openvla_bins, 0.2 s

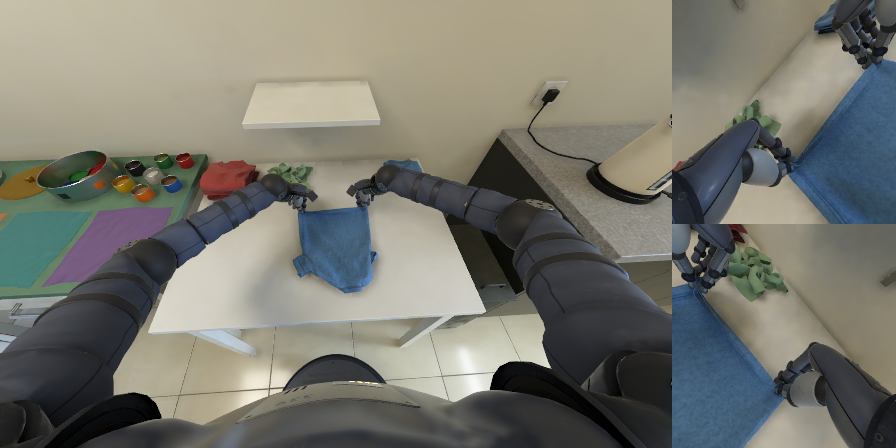R 93 -67 811, 2 65 76, -38 -70 60, 0, tips 15 43 125, 22 53 126, 5 51 127, -12 47 122, -28 49 109. L -124 -56 806, 0 61 79, -25 77 -59, 0, tips 15 -40 124, 22 -50 126, 8 -50 126, -13 -47 121, -28 -49 109. Base. Camera 652, 0 -60 -80

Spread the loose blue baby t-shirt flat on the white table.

128 127 134 128 128 128 0 128 128 128 128 128 128 128 128 128 128 128 128 128 128 128 128 127 133 128 128 127 0 128 128 128 128 128 128 128 128 128 128 128 128 128 128 128 128 128 128
